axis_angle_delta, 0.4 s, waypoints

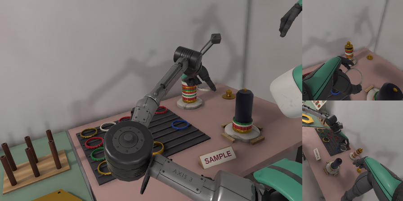R 420 -198 365, 0 -1 -100, 87 50 -1, 96, tips 15 -12 123, 21 106 124, 4 106 125, -13 107 122, -28 104 102. L 607 14 196, -2 -58 -81, -99 14 -7, 66, tips 18 -13 126, 24 -97 126, 3 -90 126, -10 -40 66, -21 -39 59. Base. Camera -43 504 507, 84 -35 -41, -41 -91 -9

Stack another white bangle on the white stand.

left position: -8.7 -9.5 1.4; rotation: -0.03 0.00 -1.00 13.0; gripper: 5.1; thumb: 0.0 -0.5 0.0; index: 0.0 -0.1 0.0; middle: 0.0 0.5 0.0; ring: 0.0 -0.1 0.0; little: 0.0 0.0 0.0
